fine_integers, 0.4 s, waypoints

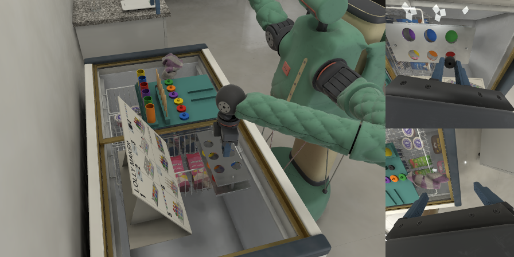R 631 -555 274, 0 0 -100, 0 -100 0, 110. L 623 353 134, 0 0 -100, 25 97 0, 25. Base. Camera 967 1027 906, -24 -70 -67, -95 32 0
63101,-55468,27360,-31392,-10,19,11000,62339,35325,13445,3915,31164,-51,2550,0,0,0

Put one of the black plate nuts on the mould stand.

63147,-55426,27343,-31408,-9,34,11000,61648,40384,10279,585,31375,33,0,-1,4,7
